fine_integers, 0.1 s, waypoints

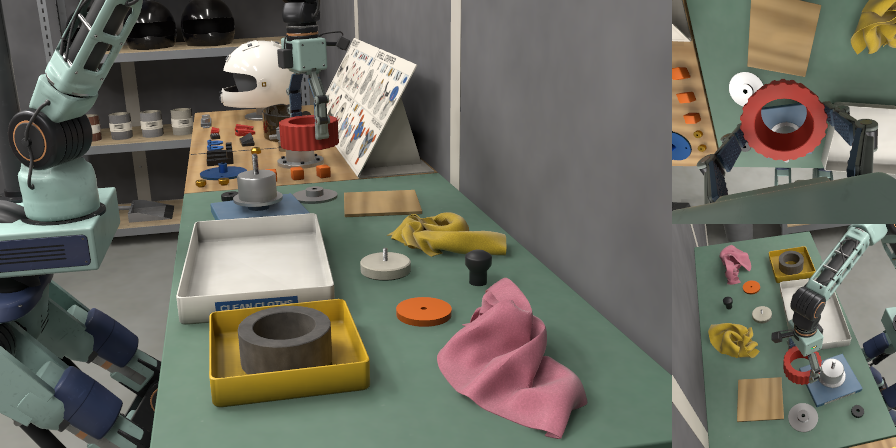R 502 142 178, 1 0 -100, 30 -95 0, 119. Base. Camera 378 -1388 480, 11 94 -31, 99 -12 -4
50224,14192,17754,-31026,-4825,-191,11929,0,0,0

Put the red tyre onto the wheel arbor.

44137,13660,18510,-30960,-5125,91,10948,33,8,0
